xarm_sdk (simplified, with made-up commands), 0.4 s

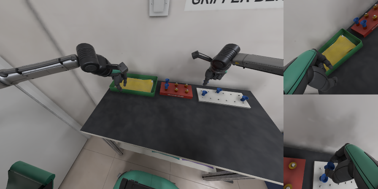R 658 -213 84, -1 0 -100, 89 -45 -1, 2, tips 15 35 124, 16 59 125, 6 45 63, -10 42 56, -22 42 51. L 493 217 129, 0 0 -100, -99 12 0, 12, tips 15 -27 124, 15 -66 126, 6 -43 74, -10 -40 66, -21 -39 60. Base. Head 14 35. Camera 173 22 446, 65 20 -73, 24 -97 -5
right.set_servo_cartesian([658.4, -213.0, 83.6, -179.6, 0.4, 63.5])
right.set_gripper_position(15)
right.move_thumb(15.4, 35.4, 123.9)
right.move_index(16.0, 59.0, 125.1)
right.move_middle(6.2, 45.3, 62.5)
right.move_ring(-10.0, 42.4, 56.0)
right.move_little(-21.9, 41.9, 50.5)
left.set_servo_cartesian([493.1, 216.9, 129.0, 179.8, 0.1, -97.0])
left.set_gripper_position(108)
left.move_thumb(15.0, -27.5, 124.3)
left.move_index(15.1, -66.1, 125.6)
left.move_middle(6.4, -43.3, 74.1)
left.move_ring(-9.8, -40.1, 66.0)
left.move_little(-21.1, -39.1, 59.7)
base.move(0.0, 0.0, 0.0)
head.move(14.2, 35.5)

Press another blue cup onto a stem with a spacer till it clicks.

right.set_servo_cartesian([661.2, -149.2, 85.9, -179.5, 0.4, 57.6])
right.set_gripper_position(0)
right.move_thumb(16.1, 45.7, 121.2)
right.move_index(17.7, 48.2, 121.6)
right.move_middle(6.2, 45.4, 62.4)
right.move_ring(-10.5, 41.9, 56.7)
right.move_little(-21.3, 41.4, 50.8)
left.set_servo_cartesian([493.0, 216.8, 129.1, 179.8, 0.1, -97.0])
left.set_gripper_position(109)
left.move_thumb(14.9, -27.6, 124.3)
left.move_index(14.7, -66.6, 125.1)
left.move_middle(6.4, -43.4, 74.3)
left.move_ring(-9.8, -40.0, 65.4)
left.move_little(-20.8, -39.0, 59.7)
base.move(0.0, -0.1, 0.0)
